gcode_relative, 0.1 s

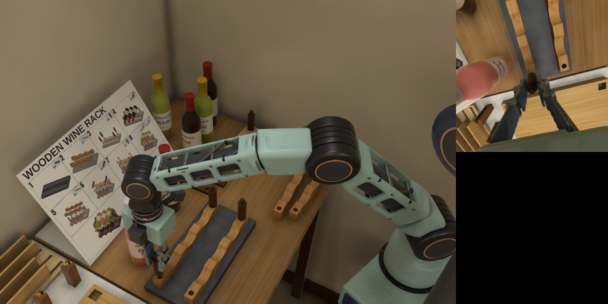R 415 452 122, 0 0 -100, -94 -34 0, 21. Base. Camera -145 724 1070, 53 -47 -71, -65 -76 0

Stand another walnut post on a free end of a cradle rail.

G91 G1 X0.1 Y0.0 Z-4.8 A0.0 B0.0 C0.0 S12.6
